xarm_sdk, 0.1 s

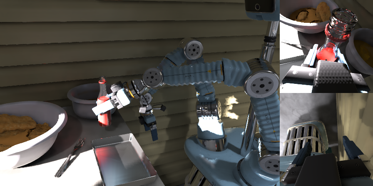R 361 -268 565, -21 1 -98, 0 -100 -1, 94. L 664 -46 861, 80 -33 -50, -39 -92 0, 49. Camera 784 690 1206, -32 -87 -37, -94 34 1
right.set_servo_cartesian([360.7, -267.7, 564.7, -179.6, 12.1, 0.1])
right.set_gripper_position(850)
left.set_servo_cartesian([663.9, -46.5, 861.3, -179.8, -60.0, -22.9])
left.set_gripper_position(441)

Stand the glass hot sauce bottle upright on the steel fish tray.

right.set_servo_cartesian([360.6, -267.7, 564.7, -179.6, 12.1, 0.1])
left.set_servo_cartesian([664.2, -49.0, 867.8, -176.9, -59.4, -25.4])
left.set_gripper_position(352)
